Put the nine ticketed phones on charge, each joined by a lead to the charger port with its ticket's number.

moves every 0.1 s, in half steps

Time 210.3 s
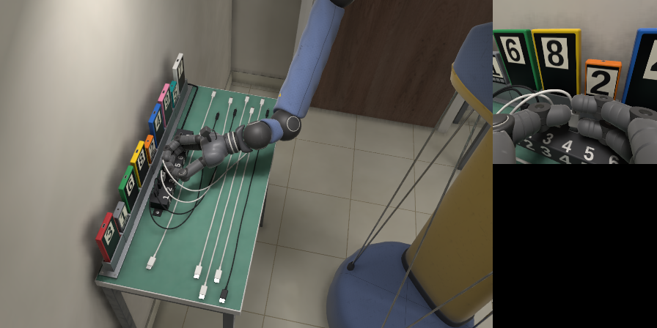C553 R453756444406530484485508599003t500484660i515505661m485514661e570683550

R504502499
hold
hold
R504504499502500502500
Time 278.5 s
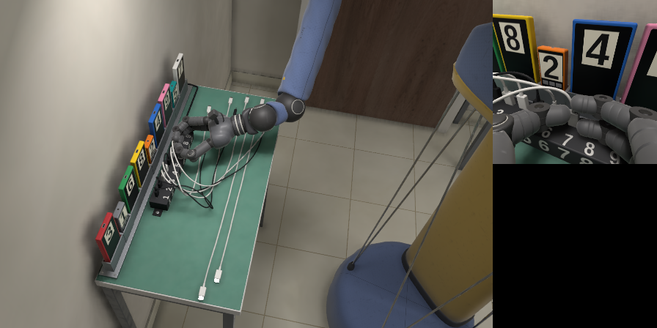C553 R457758464406531487487500599003t500483660i515504660m485513660e569671561

hold
R502510500
R500504500
R500498500
R500492500e492490503
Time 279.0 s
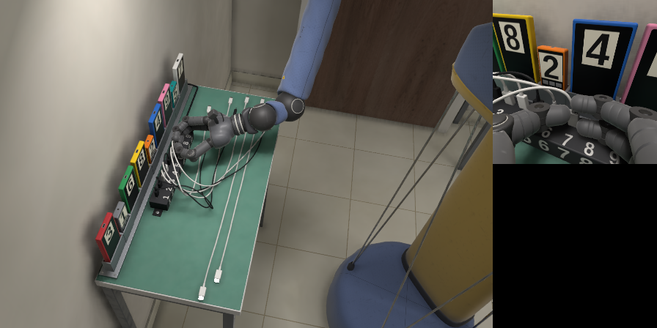C553 R457758464406532487487500599003t500483660i515504660m485513660e569671561

hold
hold
Ri500493496
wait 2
R502498498
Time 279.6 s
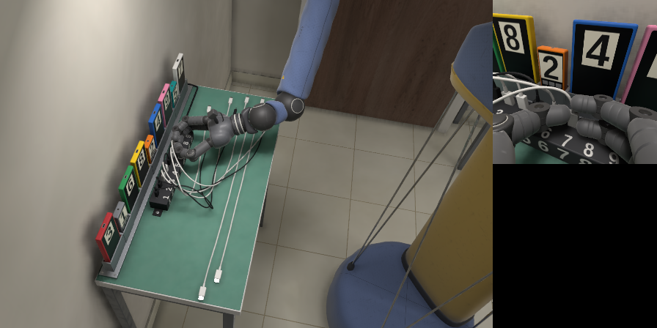C553 R457758464406532488487499599003t500483660i515504660m485513660e568670561

R502504498
R502500498
R502498498
R502496498t500507495i500498497m500496497
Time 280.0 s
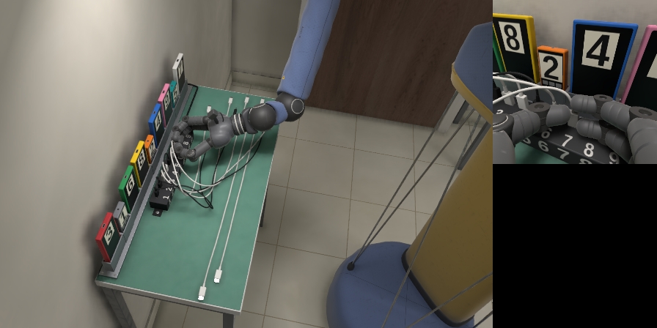C553 R457758464406532488487499599003t500483660i515504660m485513660e568671561

Rt500501498i500508499m500502499
Rt500496499i500514500m500506500
Rt500495500i500514501
Rt500496500i500509501
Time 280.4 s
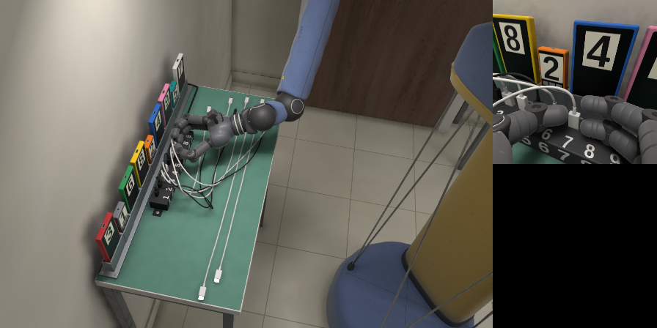C553 R456758464406532488487499599016t500480659i515518660m485518660e568670561

Rt500498500i500503500
hold
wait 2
R502488500
R502480498500502502500
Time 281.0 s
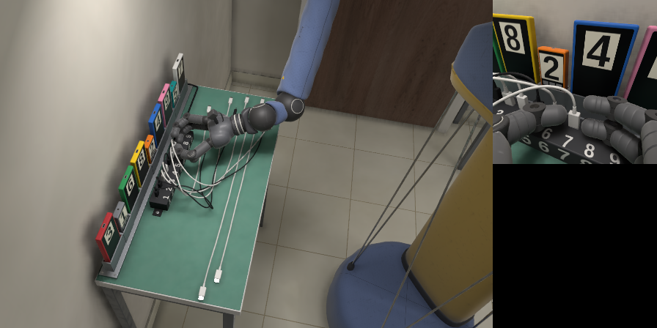C553 R456758464406532488487499599018t500479659i515519660m485519660e568670561

R504480497499512508500
R503484496498522516500
R505486493499528522500
R503484496501530524500
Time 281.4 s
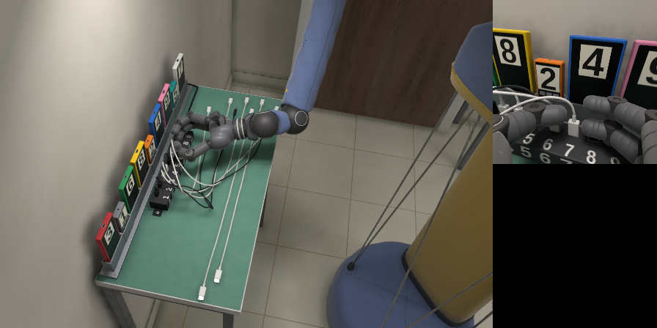C553 R456754464403523499499499600018t500479659i515519660m485519660e571681554

R503486496501532524500
R504488497501530522500e543596410
R506492497500520514500e536568437
hold
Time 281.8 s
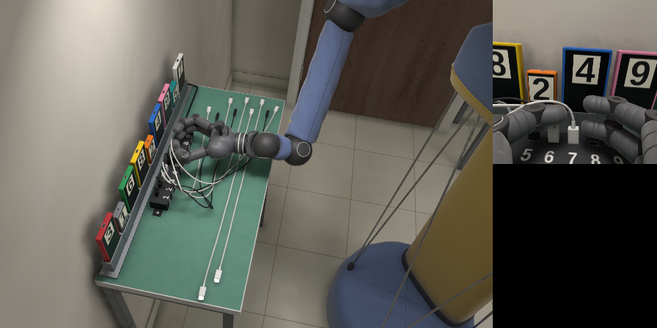C553 R457752464402510517517500599018t500479659i515519660m485519660e578697539

R502494502501504504500
R502498500500502502500t500505500i500496500m500496500
Rt500506500i500495500m500495500
Ri500495500m500495500
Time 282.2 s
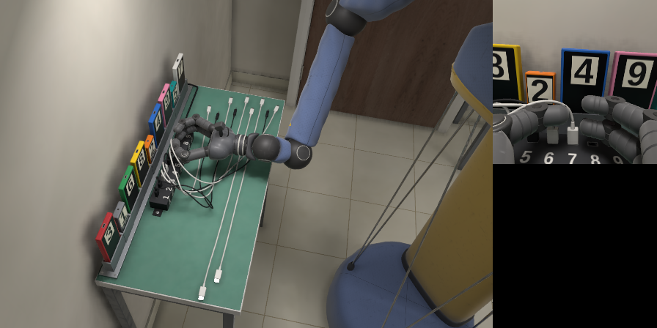C553 R457752464402509518518500598011t500483659i515516660m485516660e579698538

Rt500504500i500495500m500495500
Rt500503500i500495500m500495500
Rt500504500i500495500m500495500
Rt500504500i500495500m500495500
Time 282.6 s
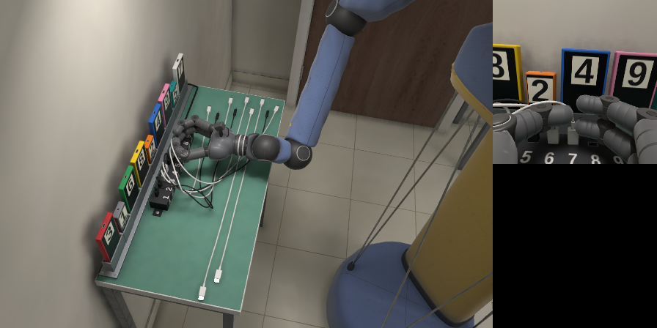C553 R457752464402509518518500598001t500487659i515510660m485510660e579698537

Rt500504500i500495500m500495500
Rt500504500i500495500m500495500
R502500500t500505500i500495500m500500499e508504499
R502504498t500505500e516508496
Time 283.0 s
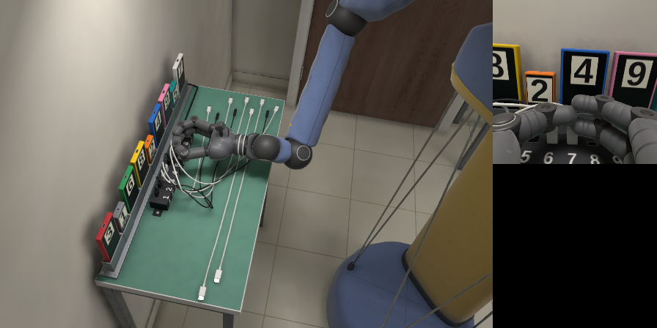C553 R457752464402509518518500598000t500492659i515505661m485507661e579699537

R502506498t500500499i500499499m500498499e520512495
R504506499t500502498i500497498m500495499e522512495
R504506499t500503497i500496497e522512495
R504510499t500503498e521512493
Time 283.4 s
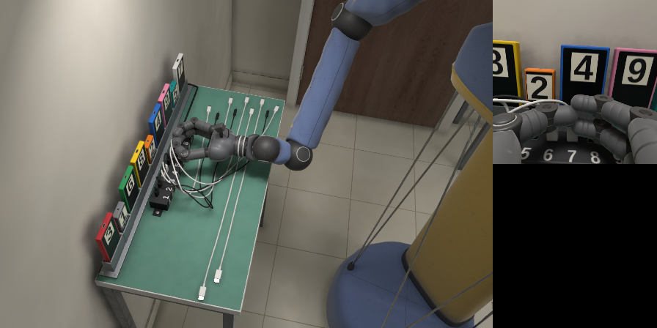C553 R457753464402509518518500598000t500492659i515505660m485506660e584701536

R502514498i500497498e521514491
R501516496e521514491
R501516496t500500499i500502500m500499500e515512494
Rm500499500e507508495
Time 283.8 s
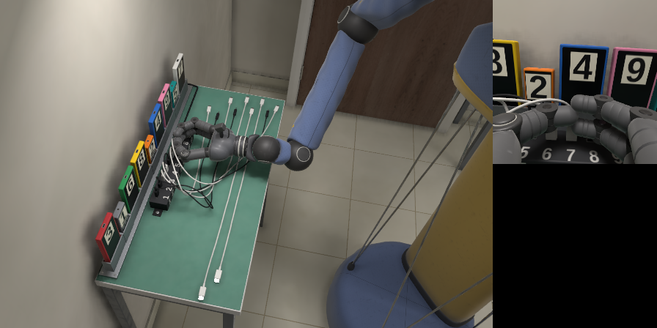C553 R457753464402509518519500598000t500492659i515505660m485507660e587703535

Rt500502499i500497499m500496499
hold
R501516496t500503499i500496499
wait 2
R501510496
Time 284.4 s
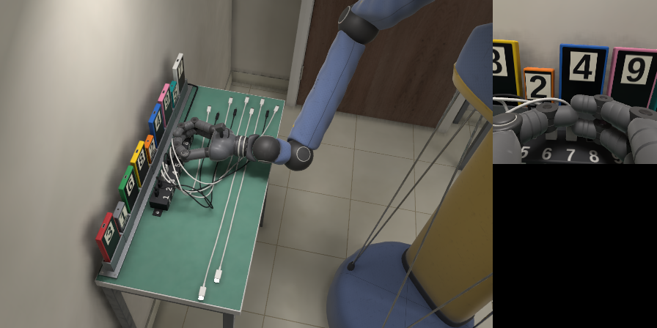C553 R457753464402509518519500598000t500493658i515504660m485507659e587703535

R501504496e516508496
R499498496t500498499i500501499m500500499e524512495
R501494496t500492500i500509500m500507500e522510495
R501492496t500487502i500514500m500512501e512504498
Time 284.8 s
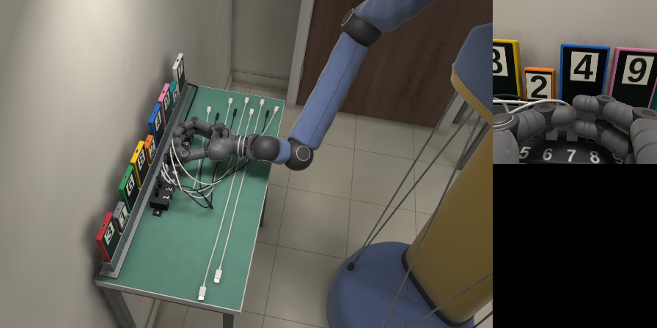C553 R457753464402510518518500598000t500488658i515509660m485510659e591705535

Rt500489500m500512501
Rt500493500i500507500
Ri500503500m500503500
Rt500498500
hold
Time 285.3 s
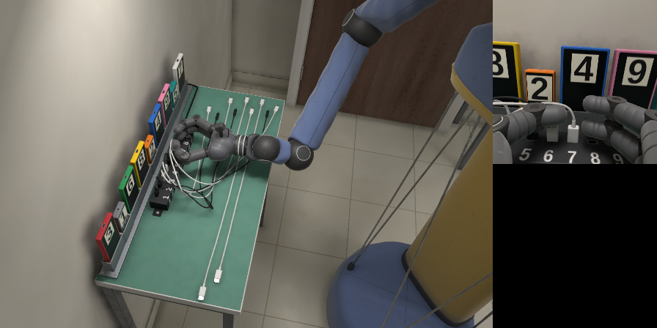C553 R457753464402509518518500598018t500479658i515519660m485519660e592705535

R508496497
R516492496e518506500
R524490495e532510498
R528490496t500501500e536510499
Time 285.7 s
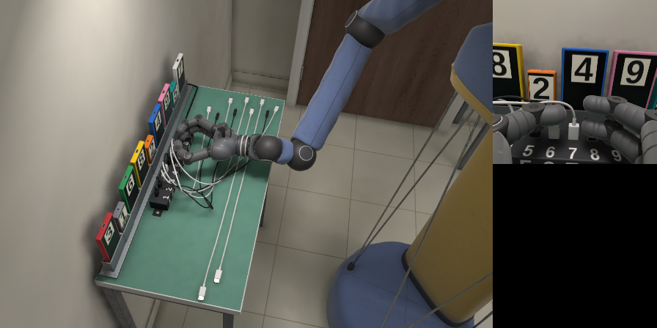C553 R459752463402509518518500598018t500478658i515519660m485519660e595706534

R536486497499490494500e541490533
R546478498500474482500e550452590
R556470495503460473500e537414630
R552466485509456475500
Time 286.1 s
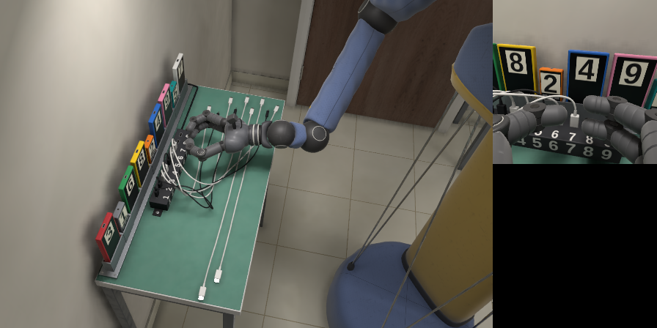C553 R468749462402520504503498600018t500479658i515519660m485519660e604699549

R542468468519456477500
R523472447539456487500
R510474426556456495500
R505474417562456498500e427454516
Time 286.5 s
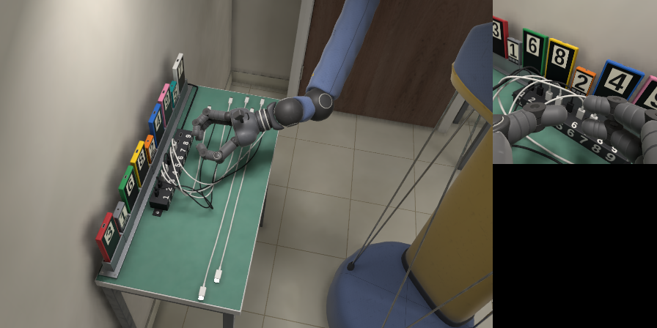C553 R473744452407533482473475593018t500479658i515519660m485519660e596683563

R503470417564456500500e423456510
R504472421564456500500
R505474419564456500500
R503472417564454500500
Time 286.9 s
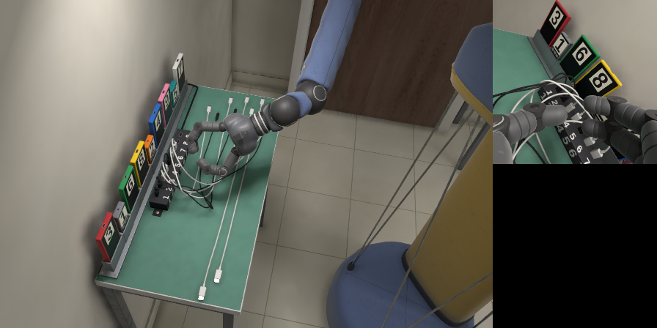C553 R474739435415544473449439560018t500479658i515519660m485519660e582678562

R503472419564454500500
R506476423563454502500
R513480432561452506500e431472483
R519490447556450511500e441464494
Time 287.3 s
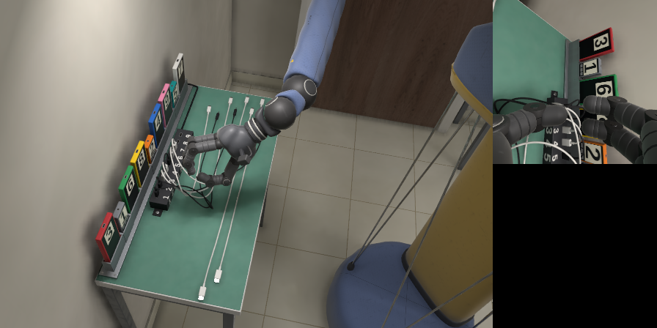C553 R475735419423556470439421509018t500479658i515519660m485519660e568675557

R523494457552446515500
R527500460550444516500
R527500460550442516500
R525500460551444518500
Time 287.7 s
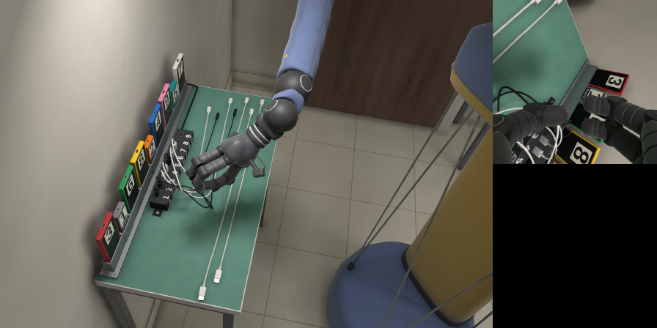C553 R480735410430561463455422457018t500479658i515519660m485519660e559670556

R525498460551444518500
R527500460550444516500
R525498460550444516500
R525498460549444518500
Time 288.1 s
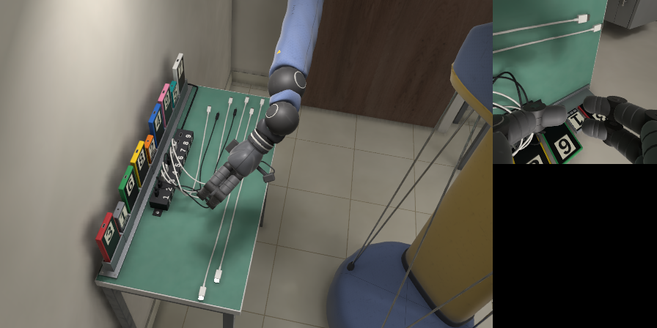C553 R485736402437567460489441420018t500479658i515519660m485519660e551666553

R525498460549444520500e452482470
R522498467548446524500
R520498469546446526500
R520500471544446528500
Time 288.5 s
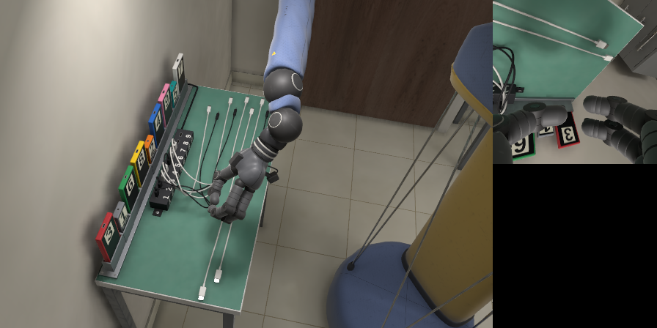C553 R489736395441570460531474409018t500479658i515519660m485519660e543664547

R520498471544446530500
R520500471544446530500
R518498471545444532500
R519500473544446530500
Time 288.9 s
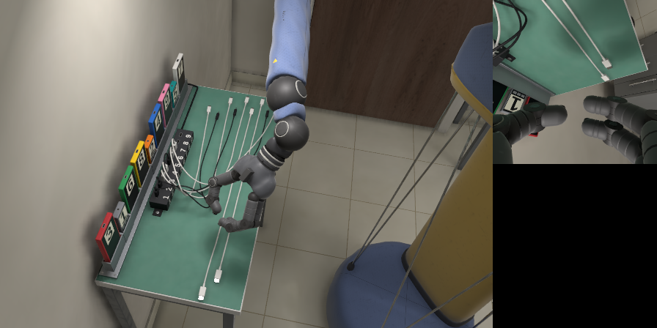C553 R492737390442571460566513426018t500479658i515519660m485519660e537663542

R521500473544446530500e467484476
R520498471544446530500e464482472
R516500472540452525500e466484470
R511506476527470509500e467488466
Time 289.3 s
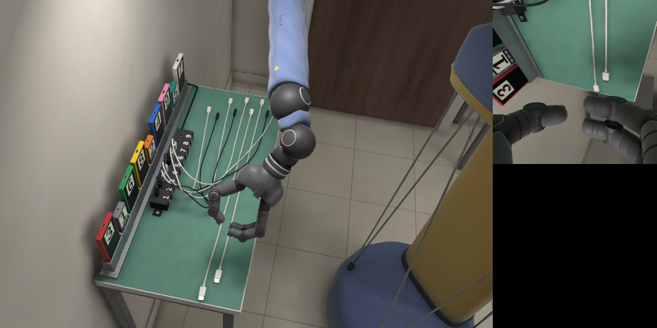C553 R495737384442571460581546464018t500479658i515519660m485519660e530661535

R502512484517488492500e466492460
R496514488512498484500e468494454
R496514488514502482500e463498446
R496514488514502480500e462496438
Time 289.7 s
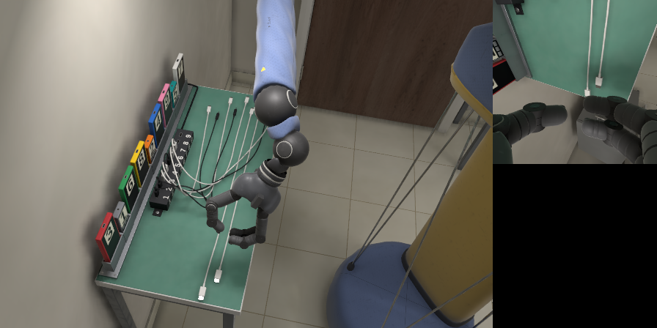C553 R495740381449579465586543473018t500479658i515519660m485519660e523660526

R494520485517502476500e449488418
R491526479522502469500e444488396
R489530475527502462500
R488538471532502455500e444488364
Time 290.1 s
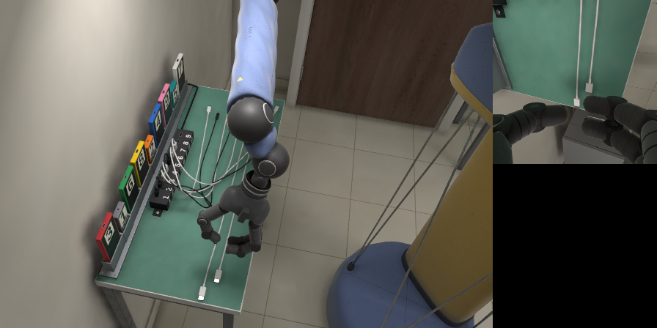C553 R493746377466591475593529478018t500479658i515519660m485519660e513658507

R488540467534502453500e439468355
R488534469531502460500e442452364
R491526475526502466500e455452387
R496516484519502477500e471466419
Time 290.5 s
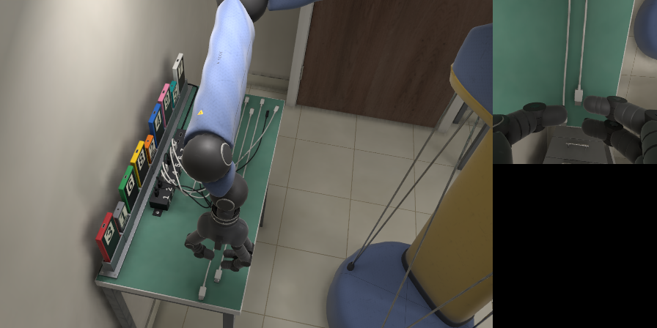C553 R491755372493600495598505482018t500479658i515519660m485519660e502650482

R499506492512502486500e483478448
R501502496505500493500e493488475
hold
R502498500
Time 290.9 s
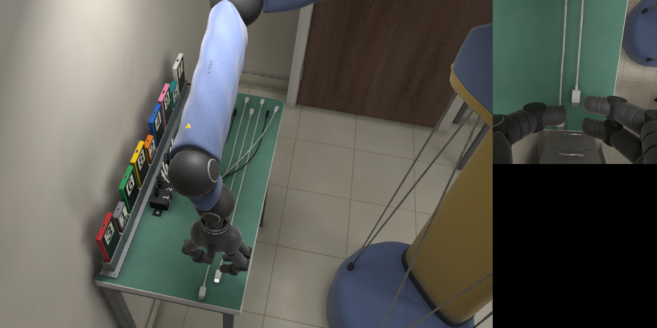C553 R491756371500600500598500482018t500479658i515519660m485519660e500647475

hold
R502498500
R502506502e498498498
R505518505e496492499
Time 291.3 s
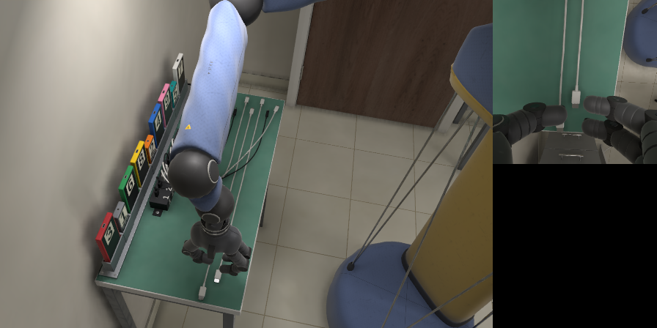C553 R491758371500600500598500482018t500479658i515519660m485519660e500647475

R505530507500502502500e494486497
R507538509e493484495
R508544511500500502500e495488495
R508542511e500500498
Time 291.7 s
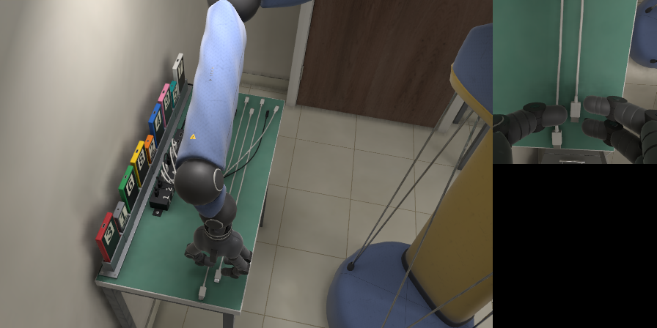C553 R491765373499600500598501481018t500479658i515519660m485519660e498644474

R505536507500500502500
R504528503
R502520500
R504514499
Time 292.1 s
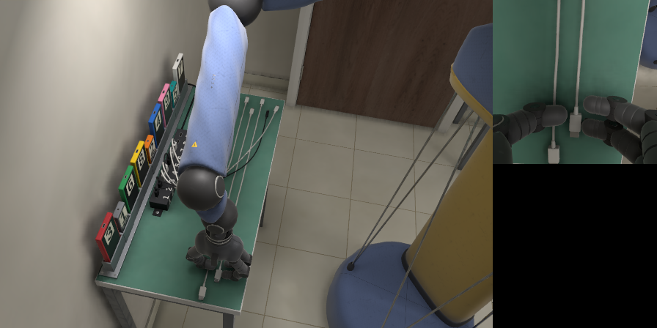C553 R492772374499600501598501481018t500479658i515519660m485519660e499646473

R504508497
hold
hold
Rt500504501i500496501m500496501
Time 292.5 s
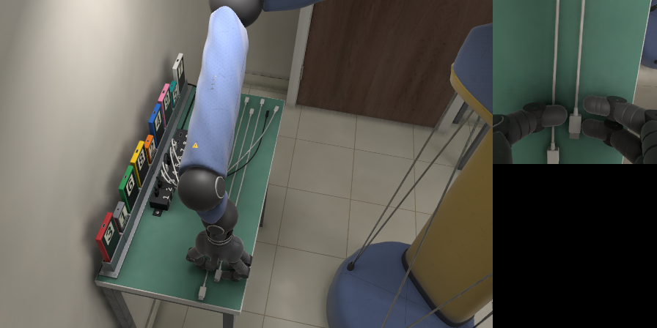C553 R492773374498600500598502481017t500479658i515519660m485519660e499647473

hold
Rt500504500i500495500m500495500
R504502499t500504500i500495500m500495500
Rt500499500i500495500m500499500
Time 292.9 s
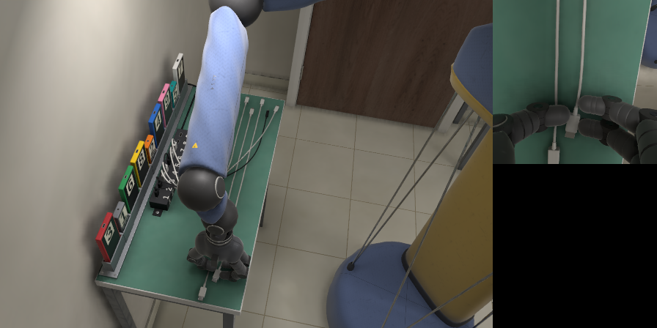C553 R492773374498600500598502481009t500483659i515513660m485515660e499647473

Ri500495500m500501500
Ri500495500
Ri500495500
Ri500495500
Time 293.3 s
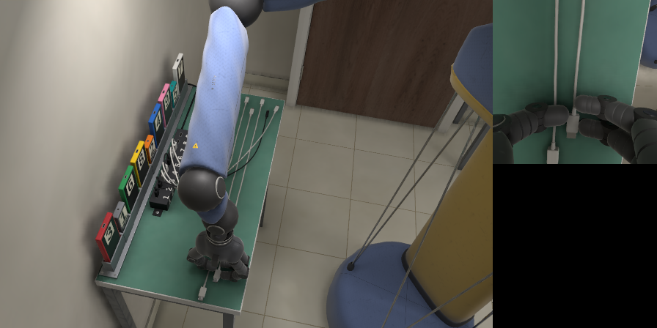C553 R492773374498600500598502481008t500481658i515508660m485515660e499647473

Ri500495500
Rt500501500i500499500
Rt500504499i500499499m500498499
Rt500506498i500498498m500496499
